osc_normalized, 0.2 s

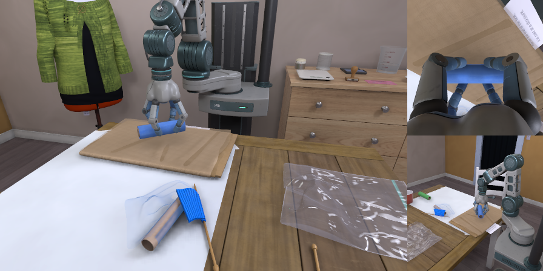R 451 -137 70, 0 -1 -100, 14 99 -1, 58, tips 0 -38 156, 38 0 156, 0 39 157, -40 0 157. Camera 1152 165 402, -87 -21 -44, -24 97 0

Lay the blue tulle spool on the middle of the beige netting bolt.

[-0.026, 0.010, -0.097, 0.000, 0.000, 0.000, 0.46, 0.000, 0.000, 0.000, 0.000, 0.000, 0.000, 0.000, 0.000, 0.000, 0.000, 0.000, 0.000]
